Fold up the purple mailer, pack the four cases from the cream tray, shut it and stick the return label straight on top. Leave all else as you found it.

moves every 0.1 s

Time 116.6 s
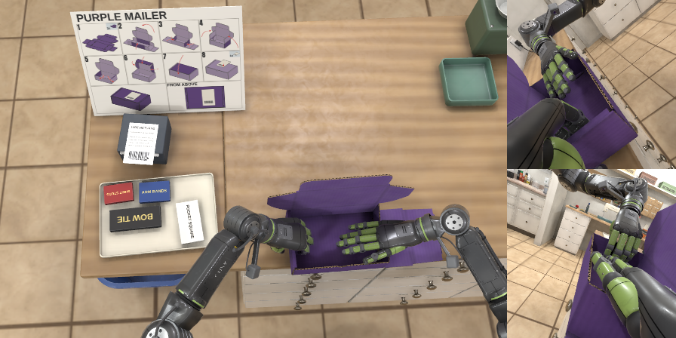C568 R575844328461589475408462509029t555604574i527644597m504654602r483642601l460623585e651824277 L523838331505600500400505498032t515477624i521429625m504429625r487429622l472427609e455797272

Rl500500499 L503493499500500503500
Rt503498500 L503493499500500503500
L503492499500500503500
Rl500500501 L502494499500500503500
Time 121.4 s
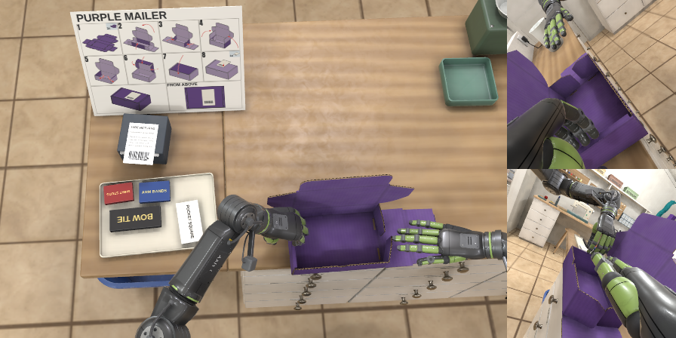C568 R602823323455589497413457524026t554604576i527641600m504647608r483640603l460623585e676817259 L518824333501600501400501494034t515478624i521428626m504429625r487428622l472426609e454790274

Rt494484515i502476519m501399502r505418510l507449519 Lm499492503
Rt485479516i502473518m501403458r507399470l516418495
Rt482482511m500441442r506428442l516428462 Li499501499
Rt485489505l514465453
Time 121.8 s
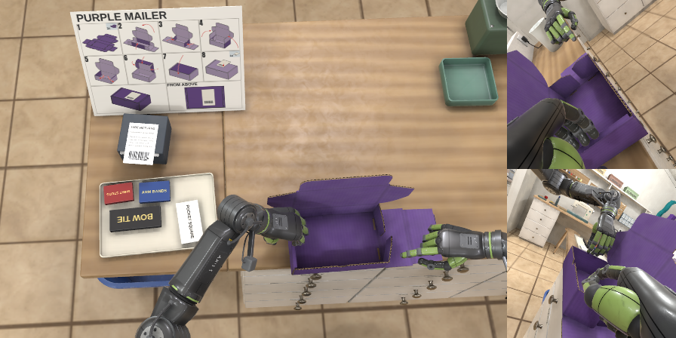C568 R602823323455589497413457524000t538582594i529613619m505540575r490537573l477538573e676817259 L518824333501600500400501494034t515478624i521429625m504429625r487428622l472426609e454790274

Rt491496502i500495503m500498486l506495470 Lm499491503
Rt498497501m500500493r500500494l501500493
R500501501501500501500m500501495r500501495l500500496 L499502498t500507500i500492501m499483503r500492500l500493500
R500506506504499506500t501498500l500500498 L495485495t500514500i500485501m499477502r500487500l500486500
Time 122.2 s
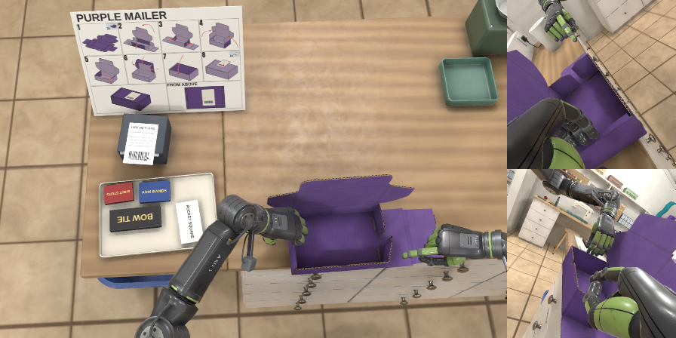C568 R602824324453588498414455523000t533579595i529610622m505540564r490537560l478537556e676818259 L517824333501600500400501494042t515481624i521425625m503422627r487424622l472422609e454790274

R500512510507499511500r500500498 L497471494499499501500m500475501r500487500
R500514511508498513500r500500499 L511475499496498500500m500492498
R500514511508498513500 L526489503492497498500m501504498
R500514513508498513500r500501500 L534497507491497498500m501509499
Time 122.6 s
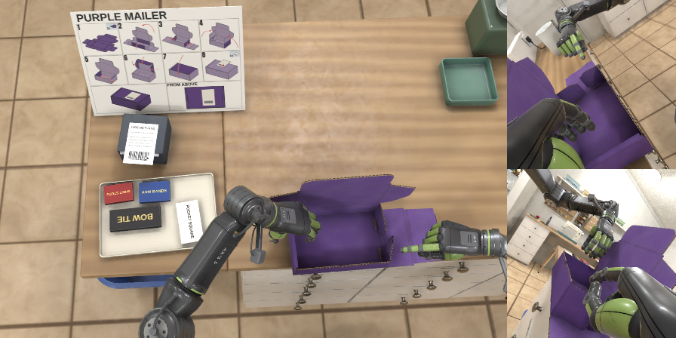C568 R602830329438578506423438514000t533578594i529610622m505540564r490537558l478537554e670825257 L523816333502600492400502491065t515492624i521414626m504410626r487414622l472412609e456787277

R500514512507498512500 L535498509491497498500
R500508506505499507500 L534498509491497497500m500503500
R500501501502500502500 L531502507492497497500
R499498498 L523515503495497498500
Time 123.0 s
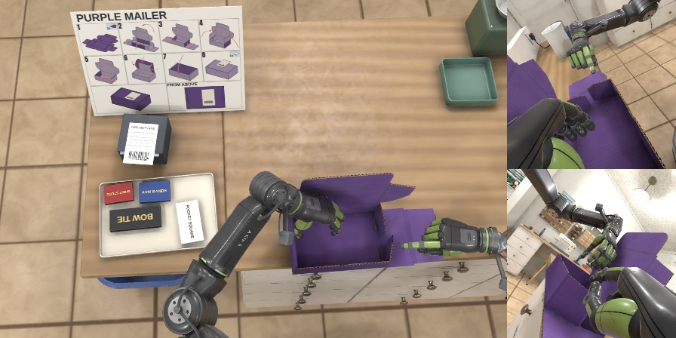C568 R602833332431572509429431510000t533578594i529610622m505540564r490538559l478537554e665829257 L538817337506598480401503486063t515492624i521414626m504414625r487414622l472412609e467787286

L513529501497498499500
L504541500
L500545500
L499539499
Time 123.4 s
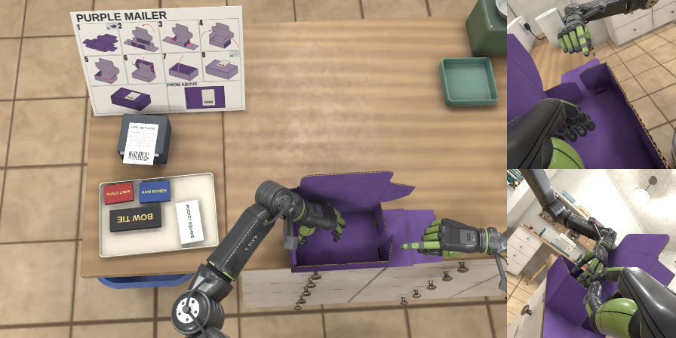C568 R601833332431572509429431510000t533578594i529610622m505540564r490538559l478537554e665829257 L540835337507597478401503485063t515492624i521414626m504414625r487414622l472412609e470795286

R500499499 L500530499
L500520499
L500513498
L499509499
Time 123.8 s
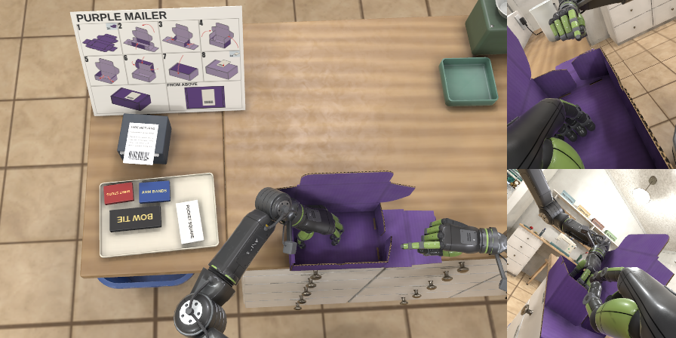C568 R602833332431572509429431510000t533578594i529610622m505540564r490538559l478537554e665829257 L540842337507597478401504485063t515493624i521414626m504414625r487414622l472412609e471799285

L499509498
L499509494
L499509489499501500500
L499509485499502500500t500498500
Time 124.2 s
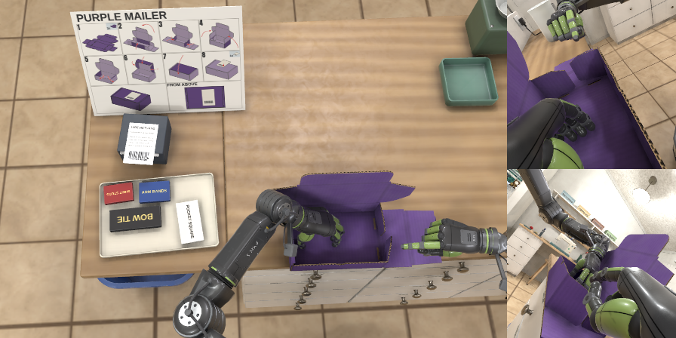C568 R602833332431572509429431510000t533578594i529610622m505540564r490538559l478537554e665829257 L540842335506598479401503486063t511493624i521414626m504414625r487414622l472412609e471799284

L499509484t503498501r501500500
Lt506498501
L499509491t509498502
Lt511499501
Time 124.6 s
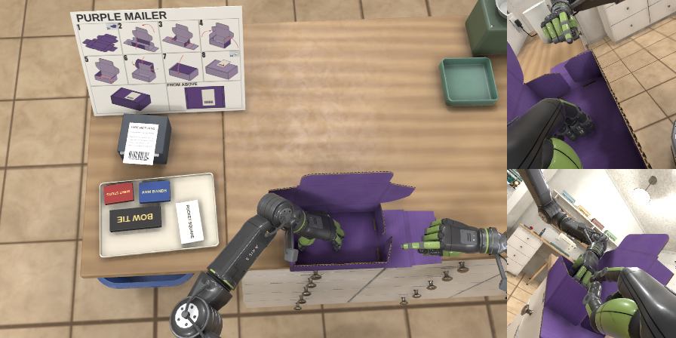C568 R602833332431572509429431510000t533578594i529610622m505540564r490538559l478537554e665829257 L541842333505598480401503487063t508492624i521414626m504415625r488414622l472412609e469799283

Lt512499501r499500500
L500509493t510498501m500501500
L506504487498501499500t506493501i500502500m500502500
L512500480498502499500t504489500i500504500m500502500
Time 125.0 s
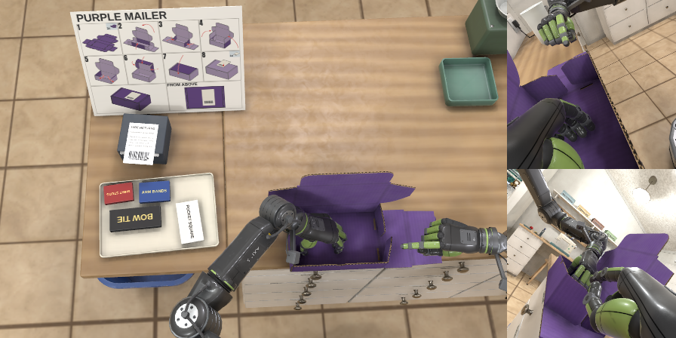C568 R601833332431572509429431510000t533578594i529610622m505540564r490538559l478537554e665829257 L542842331505598479401503488060t514490625i521415626m504416625r487414621l472412609e469799283

L517500476t502491500
L517500476t501496500
L511500479t500502500m500499500
L504500482t500504500i500499500
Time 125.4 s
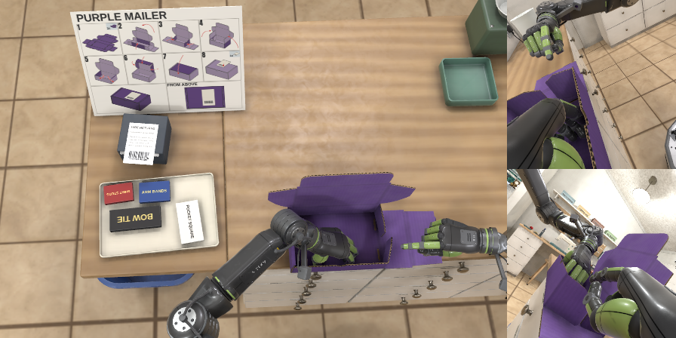C568 R602833332431572509429431510000t533578594i529610622m505540564r490538559l478537554e665829257 L548842322506598479401503489053t515485624i520418626m504416625r487414622l472412609e467801281

L500500483t500504500
L498500487500500500500t500504500i501498500
L492500501503500500500t500504500m500499500
L487500515507500500500
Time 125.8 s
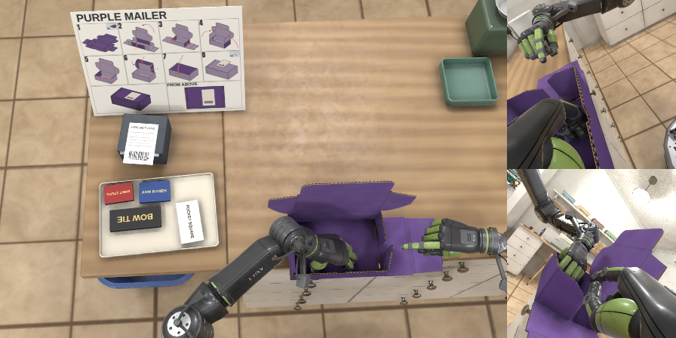C568 R602833332431572509429431510000t533578594i529610622m505540564r490538559l478537554e665829257 L546842320506598481401504489056t516487624i521416626m504416625r487414622l472412609e465801279

L484499523508500501500i500499500
L484500524508500501500t498505500i500498500
L486502520507500501500t498505500m500499501
L489505513t498505500
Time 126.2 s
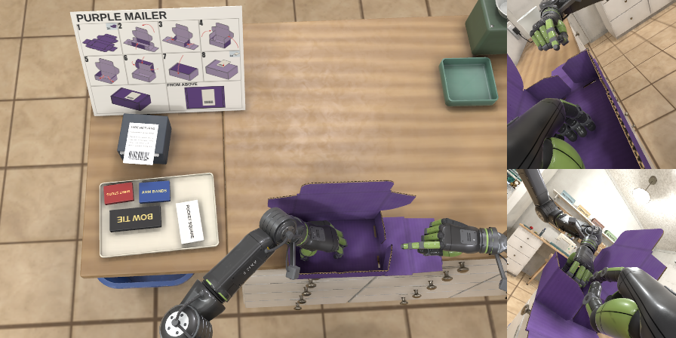C568 R602833332431572509429431510000t533578594i529610622m505540564r490538559l478537554e665829257 L541842330504600492401503489060t518490624i521415626m504415625r487414622l472412609e464800279

L493509507t497505500
L495512503
L495513502t493506500
Lt492506500
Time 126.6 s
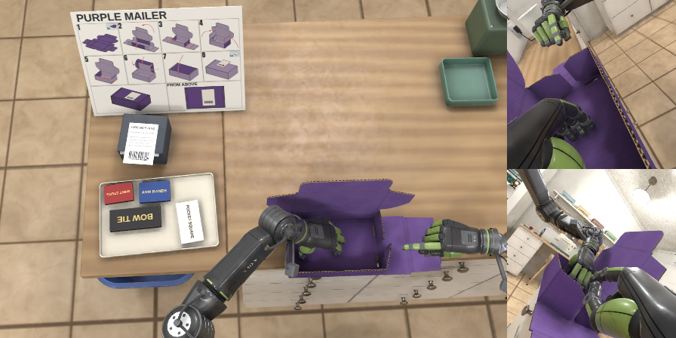C568 R602833332431572509429431510000t533578594i529610622m505540564r490538559l478537554e665829257 L540843331503600492401502489061t520490624i521415626m504414625r487414622l472412609e465799280

Lt490507500
Lt489507500
R497503501 L495513501499500499500t488507500
R492514502500501500500 L495513501497500498500t487508499
R486524502 L495512502494501498500t486508499
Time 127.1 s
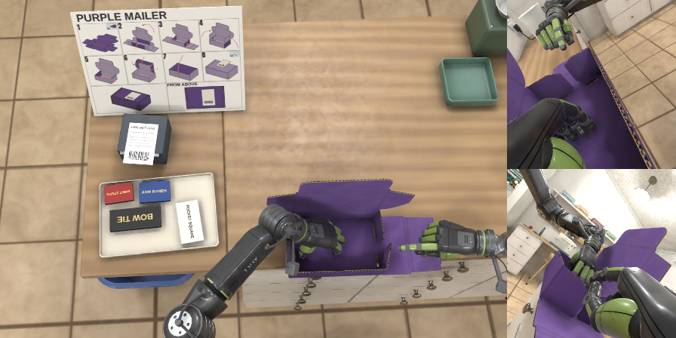C568 R600837332431572510429431510000t533578594i529610622m505540564r490538559l478537554e664830257 L540843331504599489401503488061t519490625i521415626m504414625r487414622l472412609e465799280

R480520501500501500500 L495512502493501498500t485508499m500500499
R476511500500501500500 L495512502493501498500
R475505499 L495511502493501498500t486507499
R475502498i500501499 L495511502493501498500t485507498
